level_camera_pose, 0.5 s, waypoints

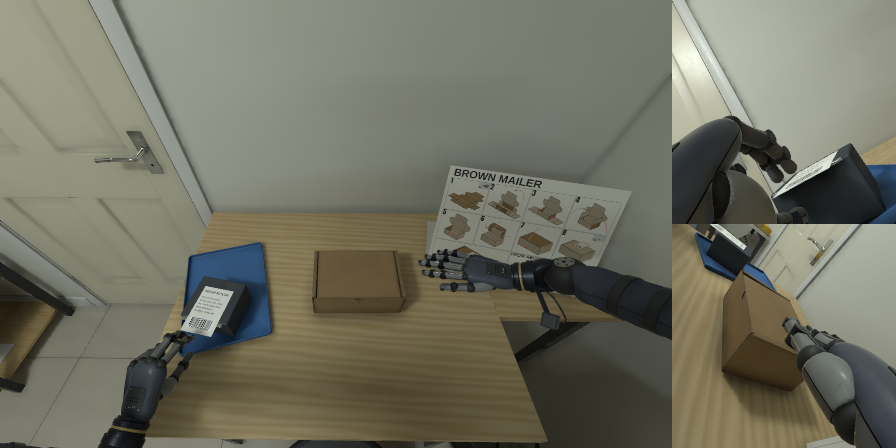R 289 621 341, -32 94 13, -87 -34 36, 29, tips 56 104 75, 27 141 100, 4 154 102, -18 145 97, -40 123 85. L -323 631 209, 17 53 83, -4 84 -54, 30, tips 15 -24 124, 24 -69 125, 6 -69 125, -10 -40 66, -21 -39 60. Base. Head 0 48. Camera 715, 0 74 67, 100 0 0
R572655335468594513413466536029t500500500i500500500m500500500r500500500l500500500 L419658302517553583496584446030t500500500i500500500m500500500r500500500l500500500 B500500500 E500500

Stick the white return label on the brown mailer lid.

Ri500502497l500500501 L422659313517553583497584446031i500501499m500499500l500500499 E499501
